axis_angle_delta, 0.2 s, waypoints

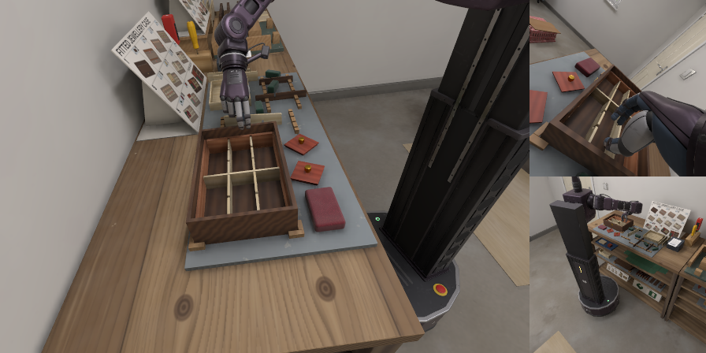R 512 -147 976, 3 8 -100, 30 95 9, 29, tips 12 18 104, 20 59 105, 5 60 105, -8 33 56, -18 33 50. Base. Camera 644 417 1319, -21 -70 -68, -93 35 -7

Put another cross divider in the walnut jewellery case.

position: -2.7 -6.2 -0.1; rotation: -0.37 0.22 -0.90 2.8; thumb: 0.0 0.0 0.0; index: 0.0 0.1 0.0; middle: 0.0 0.0 0.0; ring: 0.0 0.0 0.0; little: 0.0 0.0 0.0
